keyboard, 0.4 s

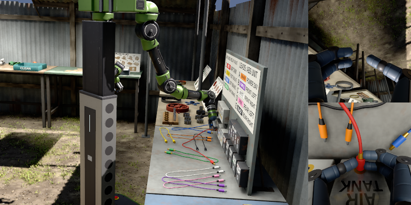R 443 715 2149, 17 99 2, -7 0 100, 7, tips 0 -11 126, 12 12 130, -12 13 131. L -286 582 2674, 15 97 21, -82 0 58, 24, tips 0 21 130, 12 -20 131, -12 -20 131. Base. Camera 766, 1 24 97, 100 -5 0

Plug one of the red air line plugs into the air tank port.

R> d2 f1 x7 L> x1
